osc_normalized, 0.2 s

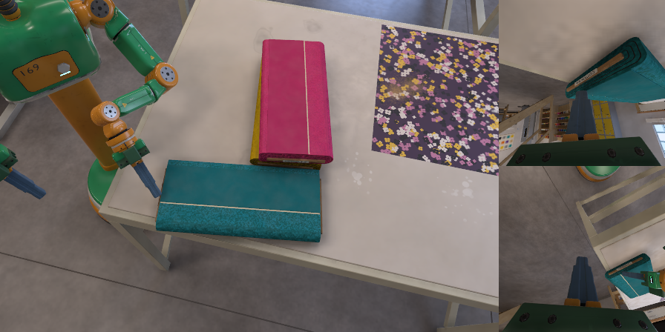R 372 -148 902, 33 24 -91, -21 96 17, 0. L 483 88 837, 76 7 -65, -7 100 2, 0. Camera 908 96 1672, -39 25 -89, 53 85 1

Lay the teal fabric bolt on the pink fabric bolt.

[0.001, 0.003, 0.000, 0.000, 0.000, 0.000, 1.00, 0.001, 0.004, -0.001, 0.000, 0.000, 0.000, 1.00]
